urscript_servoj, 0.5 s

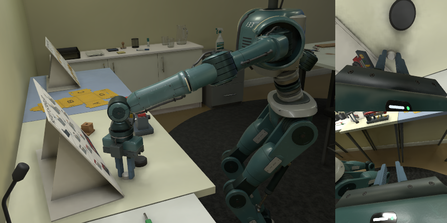R joints -57 2 83 122 -58 102 -82, 80 -400 125, 68 57 -47, 64 -77 0, 25. L joints 85 52 -111 40 -73 72 60, 528 550 15, -1 1 -100, -96 28 1, 25. Torso joints 362. Base. Camera 295 1312 524, 12 -92 -37, -99 -11 -4
servoj([-0.9903, 0.0395, 1.4500, 2.1356, -1.0053, 1.7805, -1.4226]) # right
rq_move(197) # right
servoj([1.4850, 0.9032, -1.9408, 0.7018, -1.2708, 1.2564, 1.0502]) # left
rq_move(196) # left
set_torso([0.362])
set_base([0.000, 0.000, 0.0000])

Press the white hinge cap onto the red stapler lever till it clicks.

servoj([1.5440, 0.9301, -1.9453, 0.7608, -1.2967, 1.2949, 1.0752]) # left
rq_move(220) # left
